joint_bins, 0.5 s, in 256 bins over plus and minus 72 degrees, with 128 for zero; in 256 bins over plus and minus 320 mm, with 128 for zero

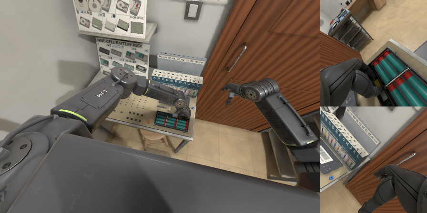R joints 28 52 -31 112 41 -71 30, 527 -264 214, 0 0 -100, 99 14 0, 81, tips 13 -10 103, 18 89 104, 3 89 105, -11 90 102, -24 88 86. L joints 72 5 -117 74 85 -36 -19, 438 -65 34, 3 26 -96, 0 97 26, 15, tips 13 -20 105, 12 -58 106, 6 -37 59, -8 -33 53, -18 -32 48. Torso joints 841. Base. Head 12 60. Camera 119 12 695, 49 11 -87, 21 -98 0

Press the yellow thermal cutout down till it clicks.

128 128 128 128 128 128 128 255 128 128 128 128 128 128 128 128 128 128 128 128 128 128 128 129 129 129 131 128 128 129 46 128 128 128 128 128 128 128 128 129 128 128 128 128 128 129 128 128 128 128 128 128
